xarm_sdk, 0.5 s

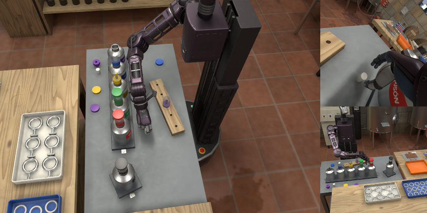R 317 255 78, 0 0 -100, -17 99 0, 44, tips 13 11 104, 20 68 105, 6 68 105, -9 34 56, -17 33 50. Base. Camera 369 866 1250, -10 -52 -85, -99 12 4
arm.set_servo_cartesian([317.1, 254.5, 78.5, -179.7, -0.1, -170.3])
arm.set_gripper_position(469)
arm.move_thumb(12.6, 10.9, 104.4)
arm.move_index(19.9, 67.9, 105.3)
arm.move_middle(5.6, 68.1, 105.2)
arm.move_ring(-8.5, 34.0, 55.8)
arm.move_little(-17.4, 32.7, 50.1)
base.move(0.0, 0.0, 0.0)

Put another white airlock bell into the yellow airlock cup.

arm.set_servo_cartesian([316.4, 254.3, 40.1, -179.8, -0.2, -170.3])
arm.set_gripper_position(320)
arm.move_thumb(12.7, 18.0, 104.4)
arm.move_index(20.0, 59.3, 105.3)
arm.move_middle(5.6, 59.6, 105.2)
arm.move_ring(-8.6, 34.1, 55.9)
arm.move_little(-17.8, 32.7, 50.1)
base.move(-0.1, 0.2, 0.0)
